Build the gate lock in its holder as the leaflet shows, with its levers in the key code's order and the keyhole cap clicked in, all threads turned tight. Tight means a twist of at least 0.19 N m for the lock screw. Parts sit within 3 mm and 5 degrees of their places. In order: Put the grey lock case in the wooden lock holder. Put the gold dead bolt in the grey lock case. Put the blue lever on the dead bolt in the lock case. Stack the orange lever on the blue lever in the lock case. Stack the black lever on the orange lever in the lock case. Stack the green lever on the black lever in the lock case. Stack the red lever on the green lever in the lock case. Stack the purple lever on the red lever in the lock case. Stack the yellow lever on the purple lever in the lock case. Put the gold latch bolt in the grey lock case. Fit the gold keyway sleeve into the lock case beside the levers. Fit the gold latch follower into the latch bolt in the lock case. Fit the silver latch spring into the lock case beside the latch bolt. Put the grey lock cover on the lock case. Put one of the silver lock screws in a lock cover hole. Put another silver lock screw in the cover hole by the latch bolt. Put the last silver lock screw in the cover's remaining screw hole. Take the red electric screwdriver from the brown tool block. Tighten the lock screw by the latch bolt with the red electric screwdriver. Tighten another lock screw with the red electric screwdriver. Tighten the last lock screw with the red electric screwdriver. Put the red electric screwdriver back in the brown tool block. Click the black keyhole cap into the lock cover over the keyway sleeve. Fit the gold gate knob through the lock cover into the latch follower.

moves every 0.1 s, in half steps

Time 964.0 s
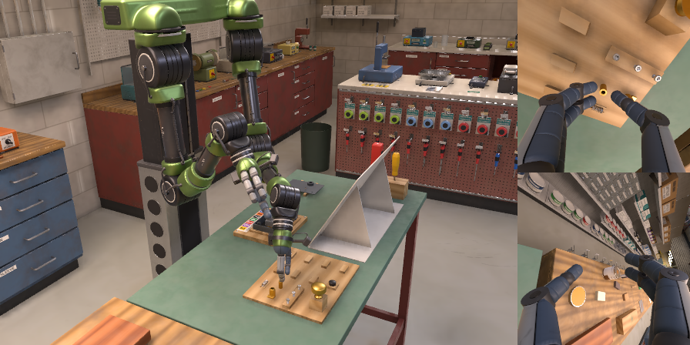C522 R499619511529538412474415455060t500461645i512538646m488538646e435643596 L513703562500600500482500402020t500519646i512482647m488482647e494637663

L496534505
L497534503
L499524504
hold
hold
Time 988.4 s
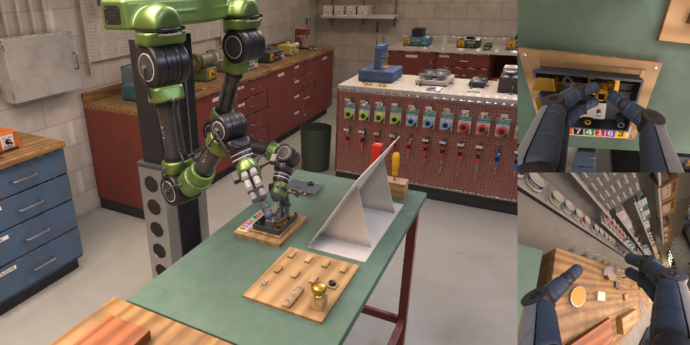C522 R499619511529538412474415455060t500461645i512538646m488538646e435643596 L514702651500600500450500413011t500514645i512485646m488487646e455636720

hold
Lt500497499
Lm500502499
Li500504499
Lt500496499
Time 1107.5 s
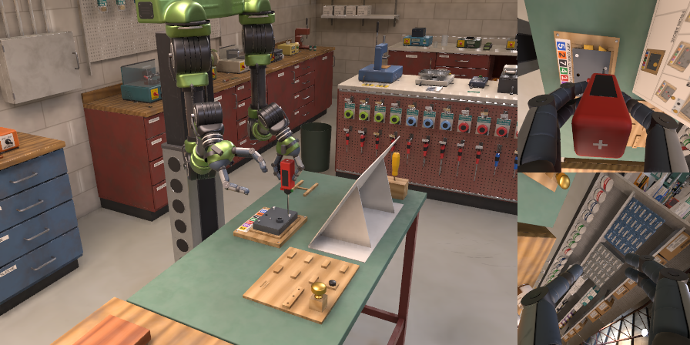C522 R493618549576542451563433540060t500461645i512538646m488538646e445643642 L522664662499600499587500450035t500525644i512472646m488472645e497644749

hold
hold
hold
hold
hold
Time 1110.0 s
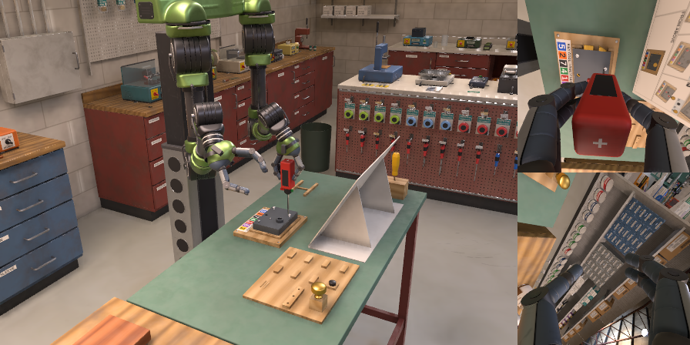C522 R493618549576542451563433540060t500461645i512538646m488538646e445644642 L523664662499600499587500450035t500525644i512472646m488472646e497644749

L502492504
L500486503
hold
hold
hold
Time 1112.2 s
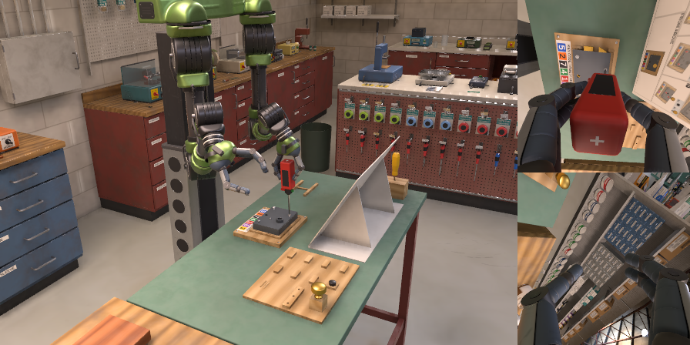C522 R493618549576542451563434540060t500461645i512538646m488538646e445643642 L523664662499600500587500450036t500525644i512472646m488472646e497644749

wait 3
L497502503
L497506503
L497508503
L499512502
L500512503
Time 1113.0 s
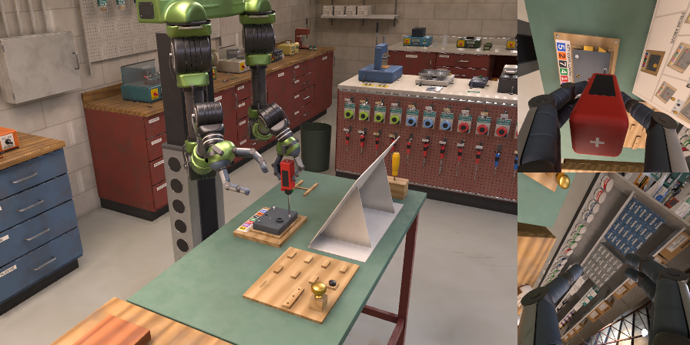C522 R493618549576542451563434540060t500461645i512538646m488538646e445643642 L523665662500600499587500450036t500525644i512472646m488472646e497644749

L500512503
hold
hold
hold
L499512504
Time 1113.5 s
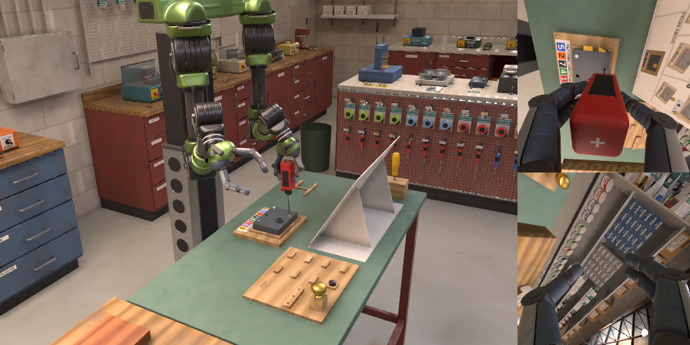C522 R493618549576542451563434540060t500461645i512538646m488538646e445643642 L523665662500600499587500450035t500525644i512472646m488472646e497644749

hold
hold
hold
hold
hold
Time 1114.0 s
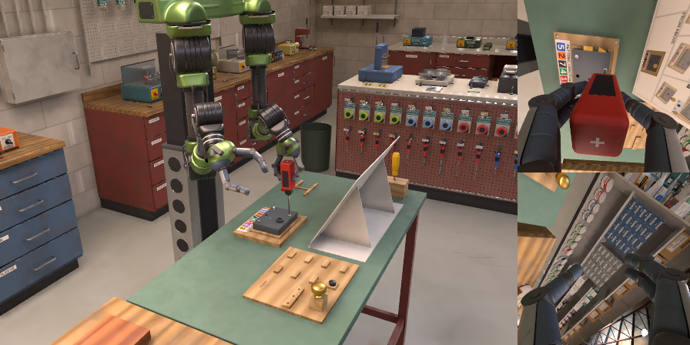C522 R493618549576542451563434540060t500461645i512538646m488538646e445643642 L523665662500600499587500450035t500525644i512472646m488472646e497644750

Lt500474490
hold
hold
L500512503
hold
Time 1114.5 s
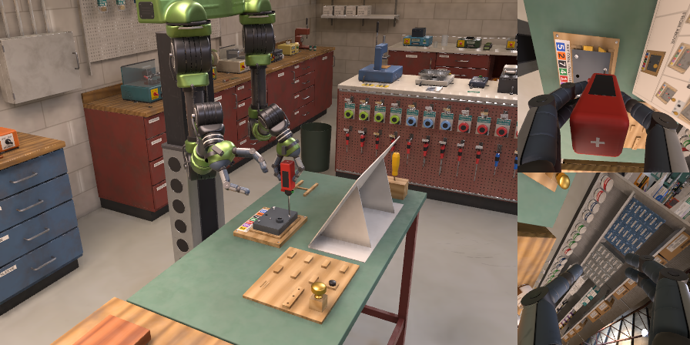C522 R493618549576542451563434540060t500461645i512538646m488538646e445643642 L523665662500600499587500450036t500525644i512472646m488472646e497644750

hold
hold
hold
hold
hold
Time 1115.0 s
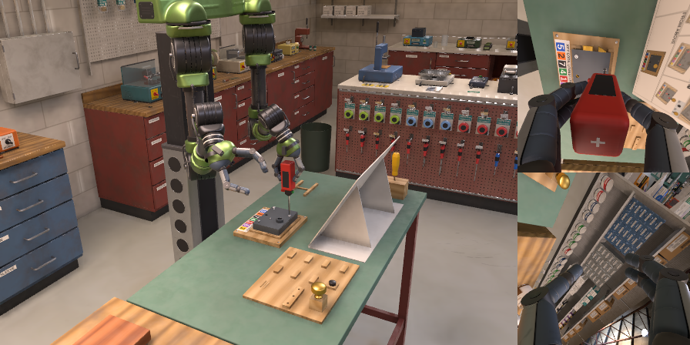C522 R493618549576542451563434540060t500461645i512538646m488538646e445643642 L523666662499600499587500450036t500525644i512472646m488472646e497644750

L497510503
hold
hold
L499510504
hold
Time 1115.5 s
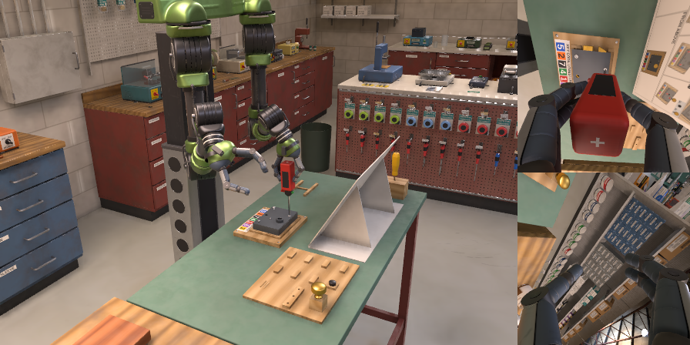C522 R493618549576542451563434540060t500461645i512538646m488538646e445643642 L523666662500600499587500450036t500525644i512472646m488472646e497644750

hold
L500510503
hold
hold
L496512502
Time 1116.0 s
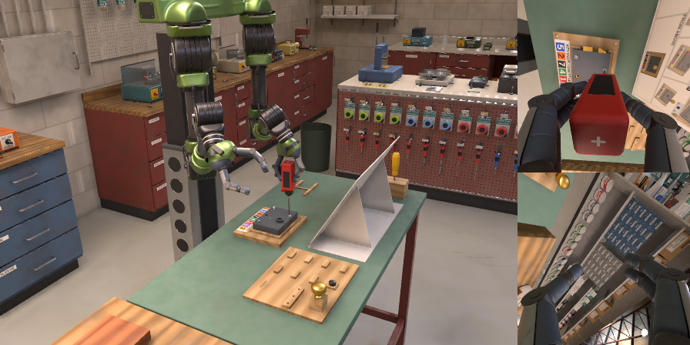C522 R493618549576542451563434540060t500461645i512538646m488538646e445643642 L523666662499600499587500452036t500525644i512472646m488473646e497644750

hold
hold
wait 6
L497506503
L497500503500502500500
L499498502500492500500
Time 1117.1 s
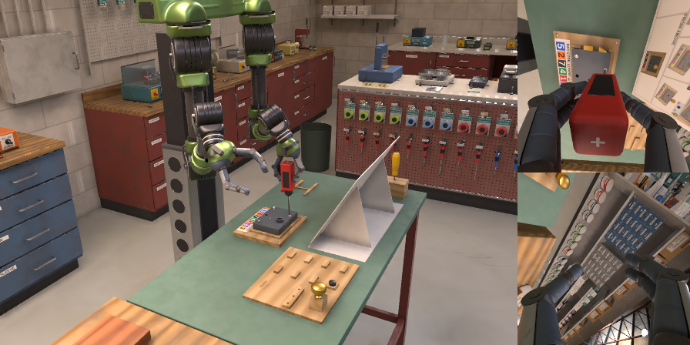C522 R493618549576542451563434540060t500461645i512538646m488538646e445643642 L523666662500600499588500452036t500525644i512472646m488473646e497644750

L499498502500480500500
L499500502500480500500
L499498502
L497496503
L497490503
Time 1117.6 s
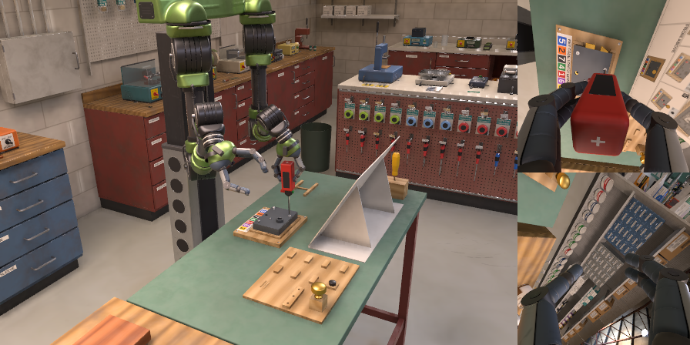C522 R493618548576542451563434540060t500461645i512538646m488538646e445643642 L523666662500600499592500461036t500525644i512472646m488472646e497644748

L497478503
L497468503
L490464499502502501500
L478466494502504501500
L455476485502506501500
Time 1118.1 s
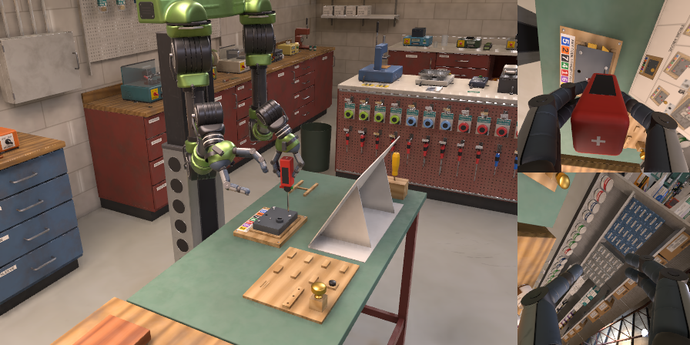C522 R493618549576542451563434540060t500461645i512538646m488538646e445643642 L521661661499600500592501460036t500525644i512472646m488472646e498644745

L432486478500510503500
L416494471502512504500
L410496469502512504500
L409498468502512504500
L412498470502512504500
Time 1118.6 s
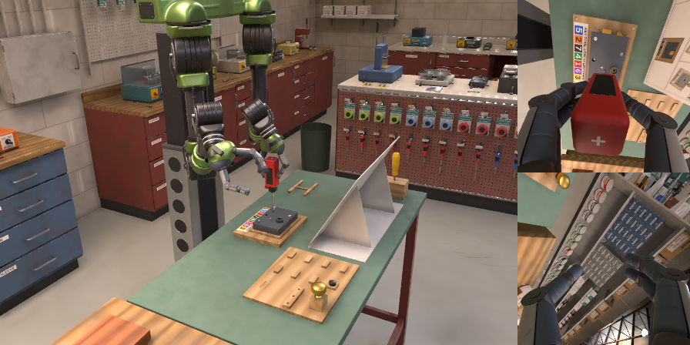C522 R493618549576542451563434540060t500461645i512538646m488538646e445643642 L506659655498600501589503454036t500525644i512472646m488472646e497644739

L426500475500510503500
L444502482500508503500
L465506491
L481512497
L493514502
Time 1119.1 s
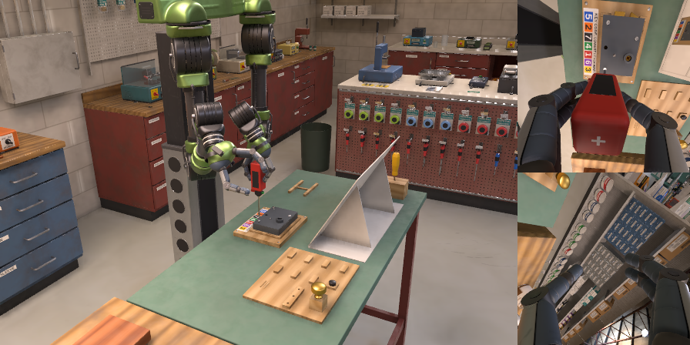C522 R493618548576542451563434540060t500461645i512538646m488538646e445643642 L495660651496600502586504449036t500525644i512472646m488472646e496643735

L497514503
hold
L499504504
hold
hold
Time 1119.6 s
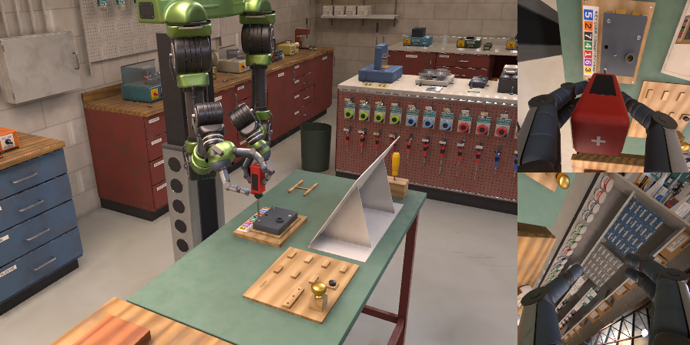C522 R493618548576542451563434540060t500461645i512538646m488538646e445643642 L495663651496600502586504449036t500525644i512472646m488472646e496643736

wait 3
L500498503
L502498501
hold
hold
L500500503
hold
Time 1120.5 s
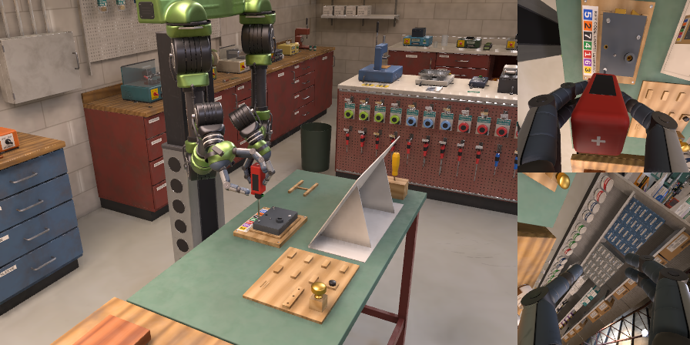C522 R493618548576542451563434540060t500461645i512538646m488538646e445643642 L495663651496600502586504449036t500525644i512472646m488472646e496643736

L499502504
L497502503
L497502503
L499502502
L500502503
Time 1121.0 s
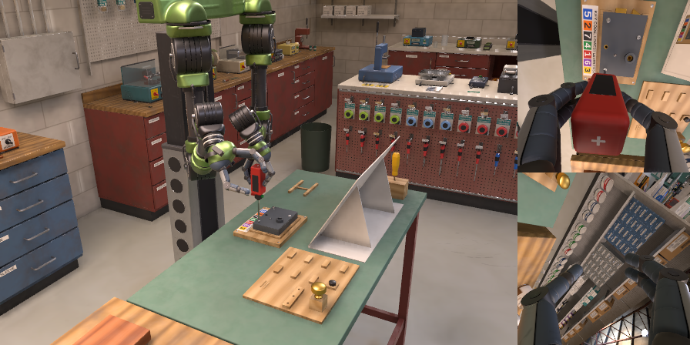C522 R493618548576542451563434540060t500461645i512538646m488538646e445643642 L495664651496600502586504449036t500525644i512472646m488472646e496643737

L500502503
L499504504
L499506504
L499508504
L499512504
hold
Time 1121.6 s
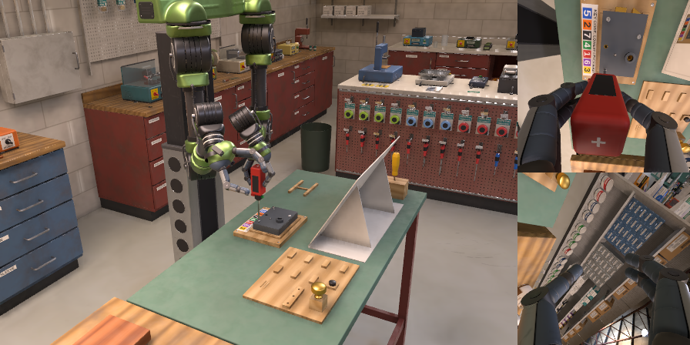C522 R493618549576542451563434540060t500461645i512538646m488538646e445643642 L495665651496600501586504449036t500525644i512472646m488472646e496643737

L499512504
hold
hold
hold
L499512504
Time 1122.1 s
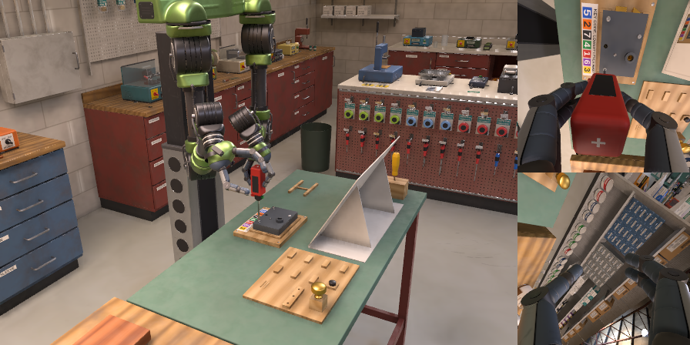C522 R493618549576542451563434540060t500461645i512538646m488538646e445643642 L495665651496600501586504449036t500525644i512472646m488472646e496643737

hold
hold
hold
hold
hold
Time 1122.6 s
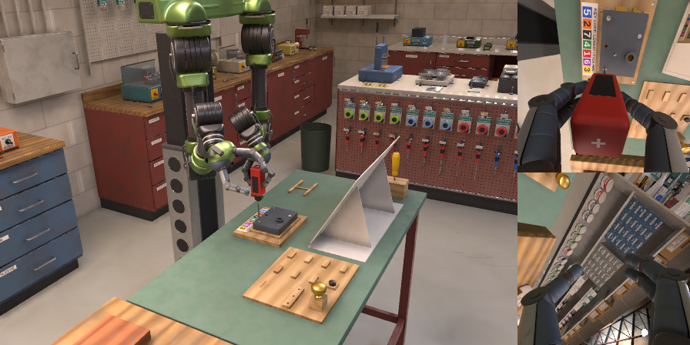C522 R493618549576542451563434540060t500461645i512538646m488538646e445643642 L495665651496600501586504449036t500525644i512472646m488473646e496643737

hold
L500510506
hold
L500510506
hold
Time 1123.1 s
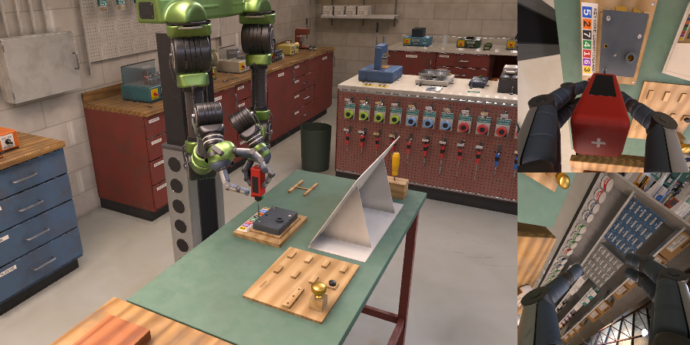C522 R493618549576542451563434540060t500461645i512538646m488538646e445643642 L495665651496600501586504449036t500525644i512472646m488473646e496643737

hold
L499510504
hold
L500510506
L500510506
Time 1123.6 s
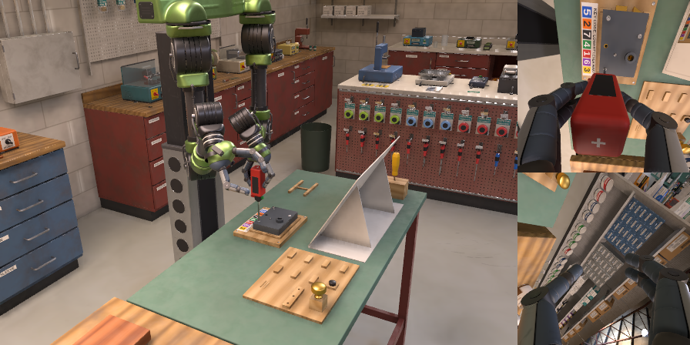C522 R493618549576542451563434540060t500461645i512538646m488538646e445643642 L495666651496600501586504449036t500525644i512472646m488473646e496643737

hold
hold
L499510504
hold
L499510504
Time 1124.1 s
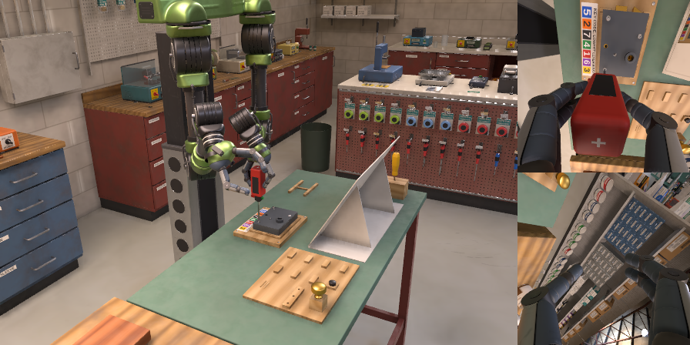C522 R493618549576542451563434540060t500461645i512538646m488538646e445643642 L495666651496600501586504449036t500525644i512472646m488473646e496643737

hold
hold
L500510506
Li500525491
hold
hold
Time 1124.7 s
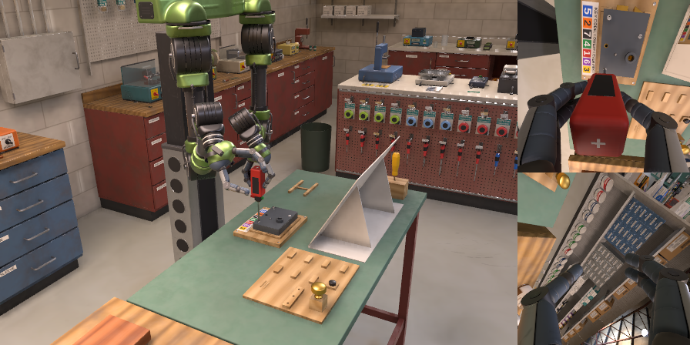C522 R493618549576542451563434540060t500461645i512538646m488538646e445643642 L495666651496600501587504451036t500525644i512472646m488473646e496643737

L500512506
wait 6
L500506506
L499500507500502500500
L499498507500490500500
L499498507500480500500
L499500504500480500500
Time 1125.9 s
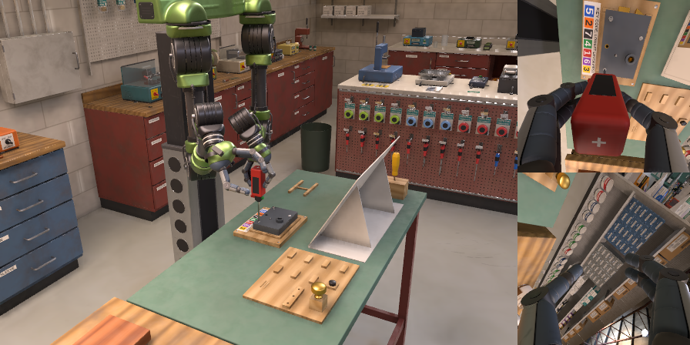C522 R493618548576542451563434540060t500461645i512538646m488538646e445644642 L495666651496600501589504455036t500525644i512472646m488473646e496643737

L499498504
L499496504
L499490504
L499478504
L499468504
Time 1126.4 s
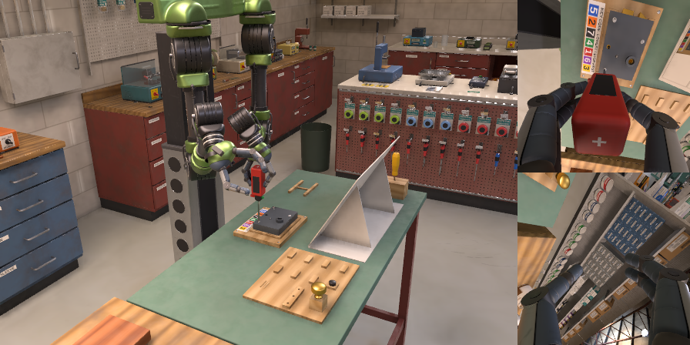C522 R493618548576542451563434540060t500461645i512538646m488538646e445643642 L495665651496600500592504460036t500525644i512472646m488473646e496643736

L502464510
L508468518500502500500
L518476537500504500500
L529486558501508498500
L536494571501510498500
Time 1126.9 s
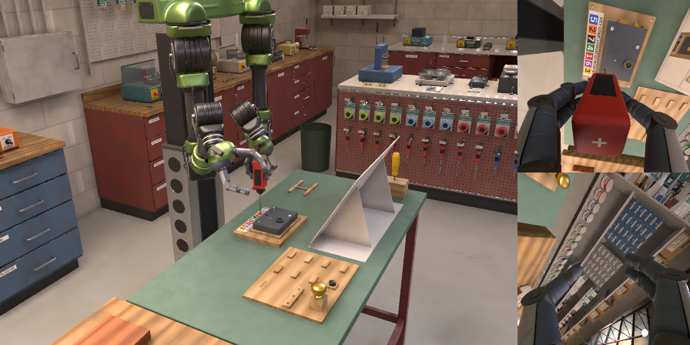C522 R493618548576542451563433540060t500461645i512538646m488538646e445643642 L498660656496600501591504458036t500525644i512472646m488473646e496643738

L539496577501510498500
L539498580500510500500
L539498580498510499500
L538498575498508499500
L534498570498508499500
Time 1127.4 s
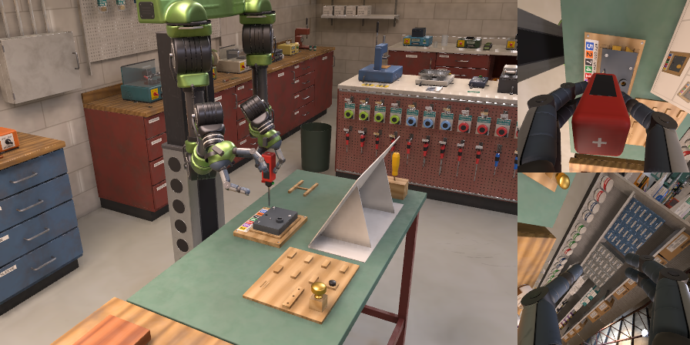C522 R493618549576542451563434540060t500461645i512538646m488538646e445643642 L506659671496600501587504452036t500525644i512472646m488473646e498643755

L526500555501506498500
L517504539
L508510521
L504512511
L502514504
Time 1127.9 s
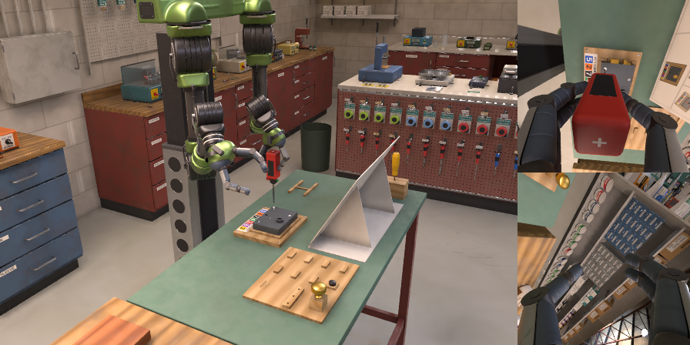C522 R493618549576542451563434540060t500461645i512538646m488538646e445643642 L510661679497600501586504449036t500525644i512472646m488473646e498642764

L500512503
L499508502
hold
hold
hold
Li500524493
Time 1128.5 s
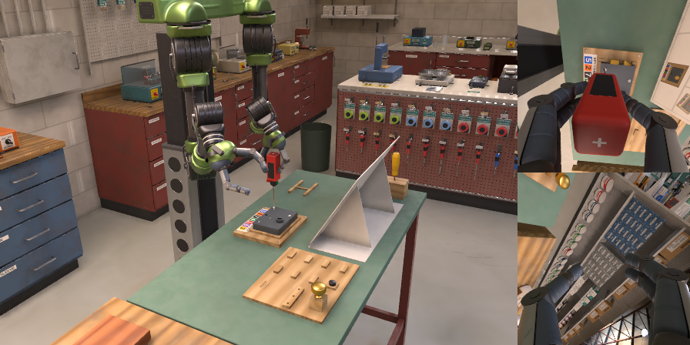C522 R493618549576542451563434540060t500461645i512538646m488538646e445643642 L510663678497600501586503449036t500525644i512472646m488473646e498642765

hold
hold
L499498502
L498498499
L497498497
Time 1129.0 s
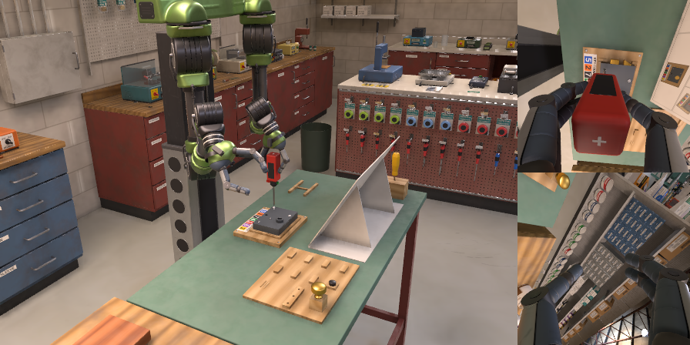C522 R493618549576542451563434540060t500461645i512538646m488538646e445643642 L510663678497600502586503449036t500525644i512472646m488473646e498642765

L497498495
L497498497
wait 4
L499498504
hold
hold
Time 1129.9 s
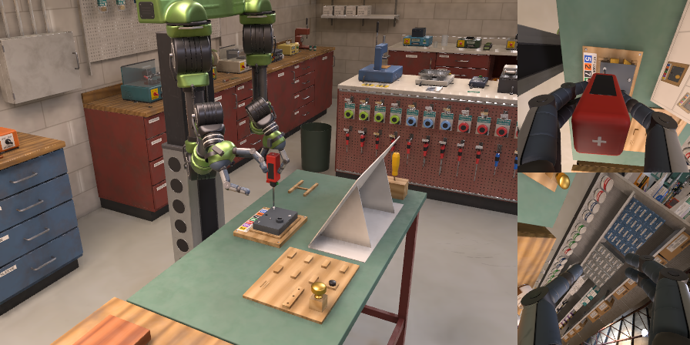C522 R493618549576542451563434540060t500461645i512538646m488538646e445643642 L510663678497600502586503449036t500525644i512472646m488473646e498642765

L499498504
hold
L499500504
L499502502
L499502502
L499502502
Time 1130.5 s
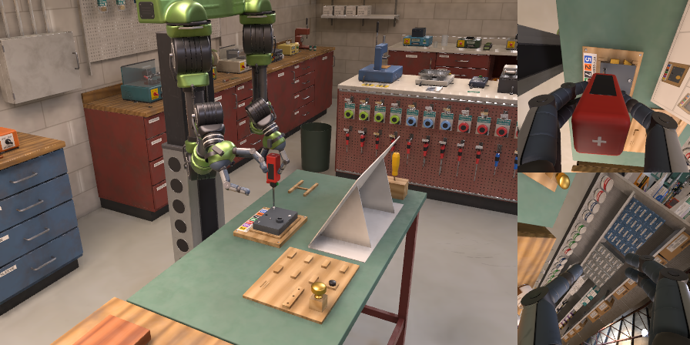C522 R493618549576542451563434540060t500461645i512538646m488538646e445643642 L510664678497600502586503449036t500525644i512472646m488473646e498642765

L499502502
hold
L497500503
L499500504
hold
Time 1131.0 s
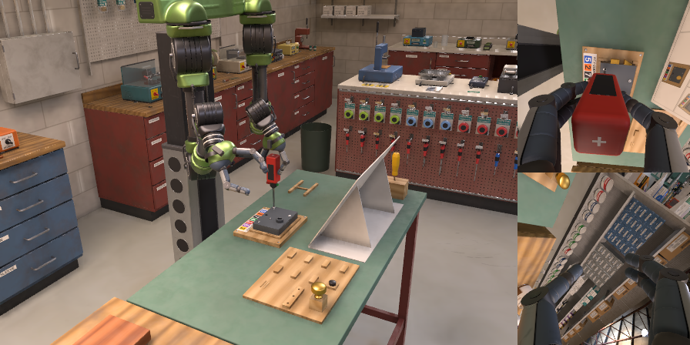C522 R493618549576542451563434540060t500461645i512538646m488538646e445643642 L510665678497600502586503449036t500525644i512472646m488473646e498642766

hold
L499498502
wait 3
L499502502
L499506502
L499508502
L497512503
L499512504
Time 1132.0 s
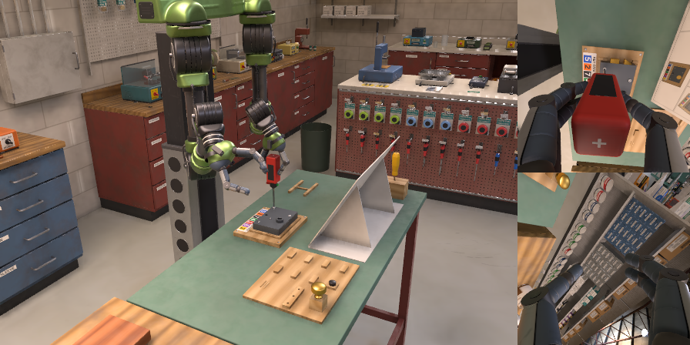C522 R493618549576542451563434540060t500461645i512538646m488538646e445643642 L510665678497600501586503450036t500525644i512472646m488473646e498641766

L499512504
L499512504500502500500
hold
hold
L500514503
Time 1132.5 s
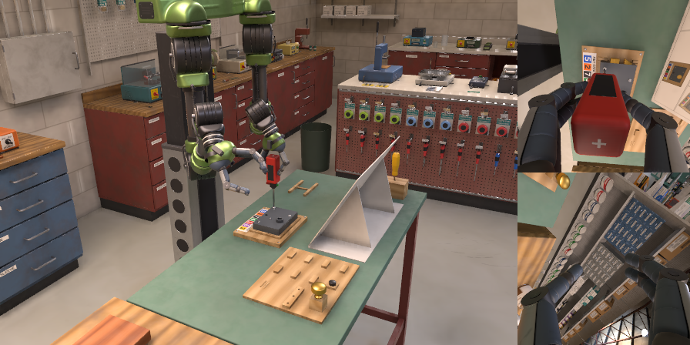C522 R493618549576542451563434540060t500461645i512538646m488538646e445643642 L509665678497600501586503449036t500525644i512472646m488473646e498641766

L500512503500500500500
hold
hold
hold
hold
